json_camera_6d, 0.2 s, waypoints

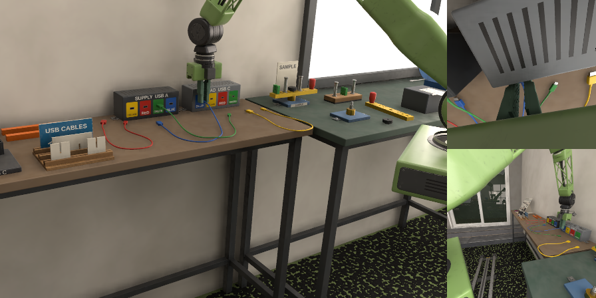R -69 -153 1705, -5 94 35, 83 -16 54, 11. Base. Camera 490, 5 -94 -35
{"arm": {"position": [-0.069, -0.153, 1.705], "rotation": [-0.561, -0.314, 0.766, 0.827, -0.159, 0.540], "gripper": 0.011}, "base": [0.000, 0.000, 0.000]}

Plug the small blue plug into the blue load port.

{"arm": {"position": [-0.074, -0.156, 1.713], "rotation": [-0.560, -0.319, 0.764, 0.827, -0.158, 0.540], "gripper": 0.000}, "base": [0.000, 0.000, 0.000]}
